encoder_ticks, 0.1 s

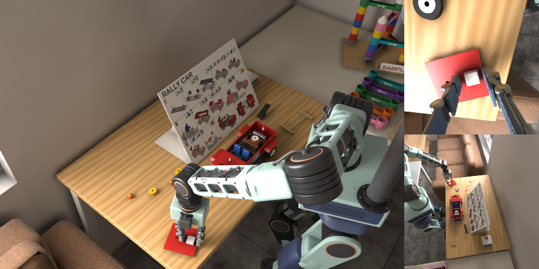R joints -81 67 -57 114 79 52 68, 384 255 34, 0 0 -100, -100 1 0, 41. Torso joints 407. Base. Camera 192 845 1138, 18 -66 -73, -96 -28 1
1132,2809,1404,3344,2945,2635,2819,41,407,0,0,2048

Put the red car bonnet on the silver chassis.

1129,2817,1399,3344,2953,2641,2816,41,407,0,0,2048
